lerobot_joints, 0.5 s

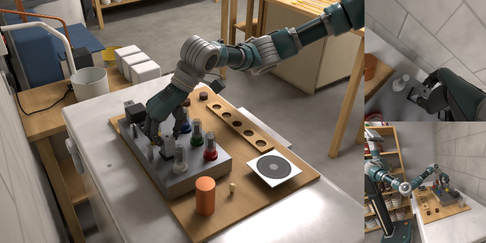R joints 55 24 -38 81 34 -78 19, 695 -120 117, 3 -2 -100, 98 18 3, 25, tips 19 25 124, 20 67 125, 2 64 125, -10 42 56, -22 42 51. Torso joints 712. Base. Camera 854 516 652, -25 -76 -60, -94 34 -4
{"j1.pos": 54.6, "j2.pos": 24.1, "j3.pos": -37.8, "j4.pos": 80.7, "j5.pos": 33.9, "j6.pos": -78.2, "j7.pos": 19.4, "grip.pos": 26, "thumb_x.pos": 18.8, "thumb_y.pos": 25.2, "thumb_z.pos": 124.0, "index_x.pos": 20.0, "index_y.pos": 66.5, "index_z.pos": 125.2, "middle_x.pos": 1.6, "middle_y.pos": 64.4, "middle_z.pos": 124.6, "ring_x.pos": -9.8, "ring_y.pos": 42.4, "ring_z.pos": 55.9, "little_x.pos": -21.6, "little_y.pos": 41.7, "little_z.pos": 50.8, "t1.pos": 712.2, "forward.pos": 0.0, "left.pos": 0.0, "turn_left.pos": 0.0}

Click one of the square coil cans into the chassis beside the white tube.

{"j1.pos": 56.9, "j2.pos": 24.5, "j3.pos": -36.9, "j4.pos": 81.6, "j5.pos": 35.3, "j6.pos": -81.0, "j7.pos": 19.0, "grip.pos": 47, "thumb_x.pos": 16.5, "thumb_y.pos": 14.4, "thumb_z.pos": 124.0, "index_x.pos": 20.8, "index_y.pos": 77.6, "index_z.pos": 125.2, "middle_x.pos": 3.8, "middle_y.pos": 76.9, "middle_z.pos": 124.8, "ring_x.pos": -9.8, "ring_y.pos": 39.4, "ring_z.pos": 58.9, "little_x.pos": -20.6, "little_y.pos": 38.7, "little_z.pos": 53.8, "t1.pos": 712.3, "forward.pos": -0.1, "left.pos": 0.0, "turn_left.pos": 0.0}
